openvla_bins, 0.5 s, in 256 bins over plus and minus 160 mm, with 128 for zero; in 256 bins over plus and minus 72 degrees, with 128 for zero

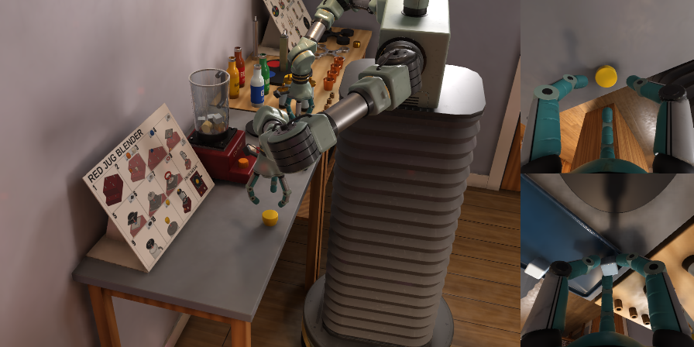R 141 -202 2190, 0 83 56, 13 -55 82, 28, tips 0 -20 147, 20 12 147, -20 11 147. L 29 65 1681, 0 83 56, 23 -54 81, 64, tips 0 40 146, 35 -20 147, -34 -20 146. Base. Camera 1084, 0 -83 -56

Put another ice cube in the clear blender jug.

128 128 128 128 128 128 10 128 137 124 119 122 123 138 123 123 128 128 128 128 128 128 114 128 128 128 128 128 128 128 128 128 128 128 128
